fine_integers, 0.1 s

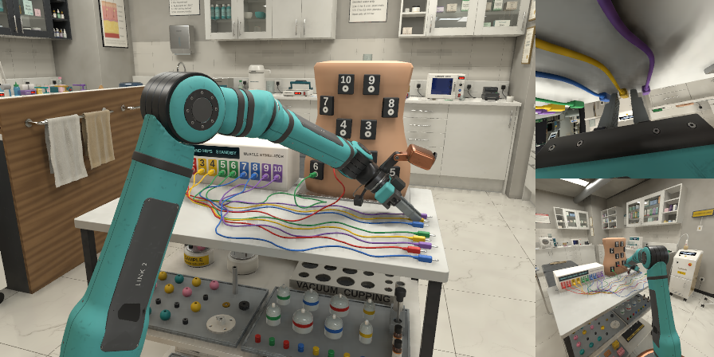R 446 -761 18, -32 -71 -63, 91 -42 0, 21. Camera -531 -265 411, 96 -10 -27, -10 -100 0
44568,-76056,1806,20842,13412,-9984,2087

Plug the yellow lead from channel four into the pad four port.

44541,-76131,1739,20852,13416,-9983,0
